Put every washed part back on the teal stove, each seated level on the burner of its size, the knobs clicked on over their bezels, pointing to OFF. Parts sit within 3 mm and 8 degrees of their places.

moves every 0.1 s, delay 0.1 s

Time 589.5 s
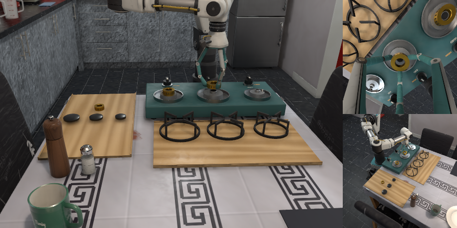C526 R541606540501600500471500596050t500469699i527517699m473516699e455528560

R500498501
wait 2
R501501501500501501500m519490495
R501505500
R501510500e501501500
R501512501
R501512501
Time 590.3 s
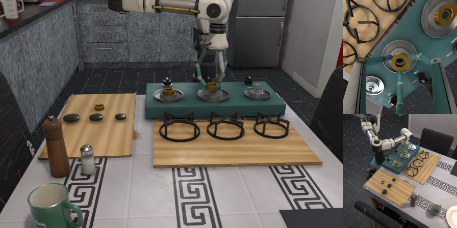C526 R541608540500600500472500596050t500469699i527517699m473516699e455529560

R501510502
R501506501
hold
hold
R500500501t500509498i486493496m514492496
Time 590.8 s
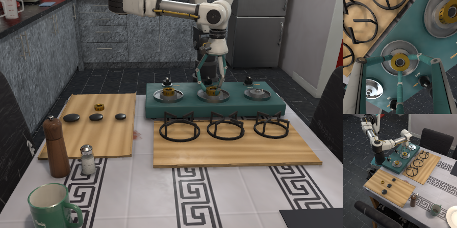C526 R541612540500600500472500596050t500469699i527517699m473516699e456530560

R500501501t500503499i495498499m505497499
R500500501t500499500i501500500m499500500
R500498501t500499500i501501500m499501500
R499488501t500498500i501501500m499501500
R495478501t500498500i502501500m499501500
R481471501500499500500t500495500i504502500m496502500
R463472501500498500500m496502500
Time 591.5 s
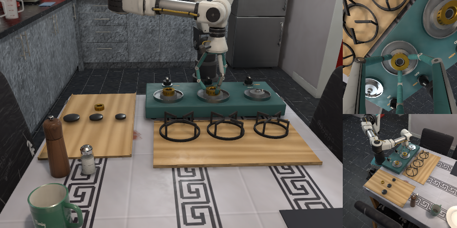C526 R541609540500600500472500596056t500466699i529518699m470518700e455529561

R442479500500497500500t500497501i503501500
R427487500500496500500t500498501m499500500
R419495500500496500500
R417501501500496500500
R417505500500496501500
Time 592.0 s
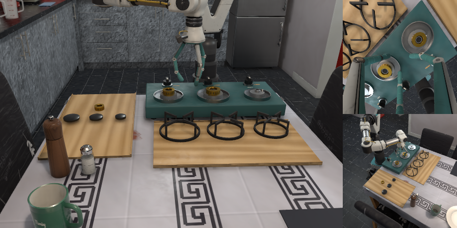C526 R516602539500600500468500595065t500461700i533519699m466520699e435525575

R417507500500497501500
R418509500500497501500
R418512500500497501500
R418514500500496501500
R418516500500496501500
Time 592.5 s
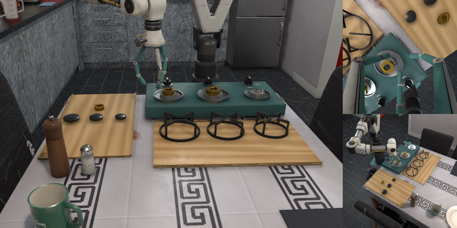C526 R480606539500600500463500593065t500461700i533519699m466519699e417524600

R418517500500496500500e484496541
R420519500500496500500
R424522500499497500500
R430523500499497501500
R445522501
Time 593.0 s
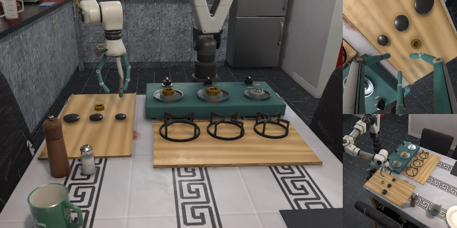C526 R445614538501600501457500590065t500461700i533519699m467519699e410522618

R462520501499498501500
R480513501
Re499505500
hold
hold
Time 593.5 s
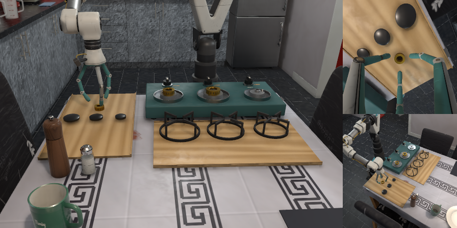C526 R429622538500600500455500589065t500461700i533519699m467519699e409521621

hold
hold
R502504501t500505500i496497500m504498500
R502511501t500508499i492495499m509495499
R502516501t500502500i499499500m501499500
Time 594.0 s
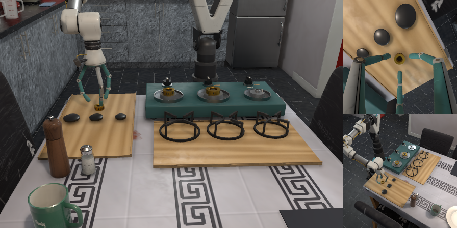C526 R429623538500600500455500589060t500464700i531518699m469518699e409522621

R501516501t500504499i496498499m504497499
R501512501t500499501i502501501m498501501
R501509502
R501504501
Rt500499500
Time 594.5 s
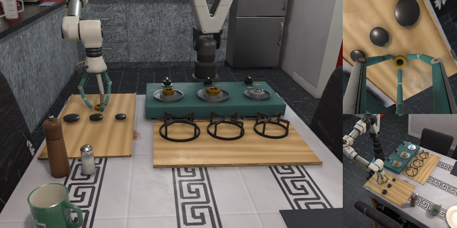C526 R429629538500600500455500589055t500466700i529517700m471517700e410523619

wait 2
Rt500506500i495497500m505497500
hold
Rt500506500m505497500
Rt500506500i495497500m505497500
Rt500506500m505497500
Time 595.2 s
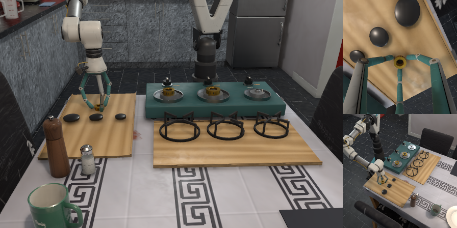C526 R429630538500600500455500589044t500472700i525514700m475514700e410523619

Rt500506500i495497500m505497500
Rt500506500i495497500m505497500
Rt500503499i498499499m502499499
Rt500507497i492496497m509495496
Rt500512496i486492495m516491494
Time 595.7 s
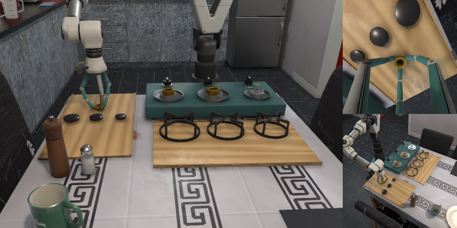C526 R429629538500600500455500589034t500478700i521512700m479512700e410523619

Rt500515495i482489493m519488493
Ri482489494
R503493501
R506483501
R516470502500499500500
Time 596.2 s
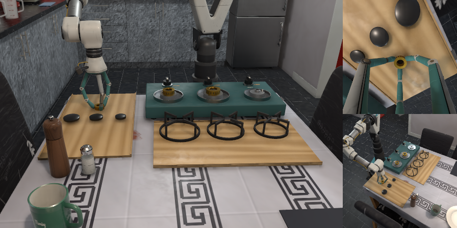C526 R430629538500600500455500589032t500479699i520512699m480512699e410523619

R532460502500497500500
R550457503500496500500
R565460503500495500500
R575465503501494500500
R579471503501493500500
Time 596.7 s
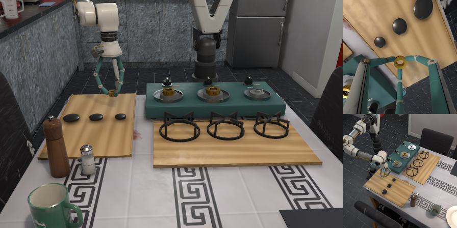C526 R447613538500600499451501587032t500479699i520512699m480511699e410522619

R581476503501493500500
R582480504500493500500e517505455
R583483504500493500500e521503452
R583485504500493500500e527502448
R583488504500493500500m519490494e534501444
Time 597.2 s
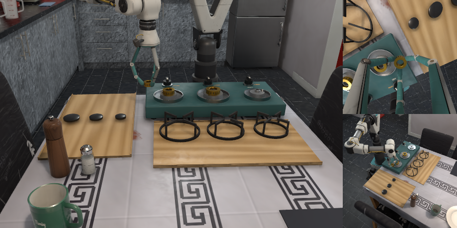C526 R482604539500600500442500581032t500479699i520512699m480511699e416524602

R583490504501493499500e537502445
R584491504500493499500e544502444
R583492504500493499500e550502445
R584493504500494499500
R584494504500494499500
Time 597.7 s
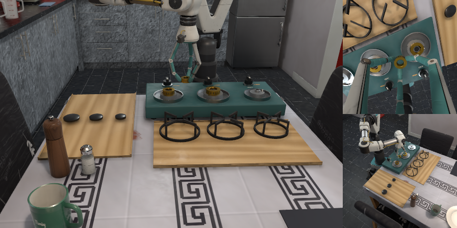C526 R518601540500600500434500575032t500480699i520512699m481512699e434525576

R584496504500493499500
R584498504500493500500
R584500504500493500500e571502464
R584502504499493500500e575501469
R582504504499493499500t500512497m519488494
